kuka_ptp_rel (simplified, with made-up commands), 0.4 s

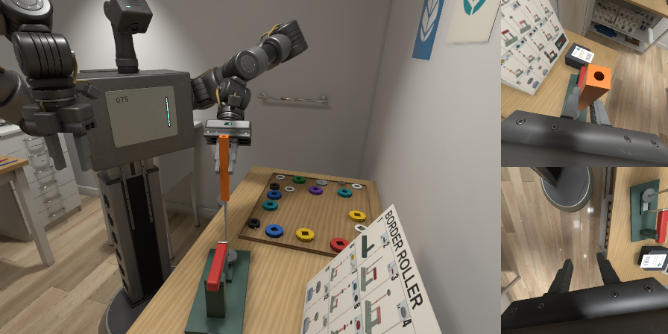R joints 149 40 -118 136 -67 40 -129, 360 -260 1153, 0 0 -100, 74 67 0, 45. L joints 122 23 -110 124 -39 -17 -38, 522 6 1117, 49 -55 -68, -75 -66 0, 19. Torso joints 727. Camera 992 -359 1377, -66 63 -40, 69 73 1

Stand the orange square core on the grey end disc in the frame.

R: PTP_REL {A1 0.16, A2 -0.09, A3 0.03, A4 -0.25, A5 -0.11, A6 0.30, A7 -0.18}
L: PTP_REL {A1 -3.31, A2 -0.63, A3 -2.61, A4 0.47, A5 2.51, A6 -4.37, A7 -2.20}
L: GRIP(0.0)
SET_torso({t1 -1.8})
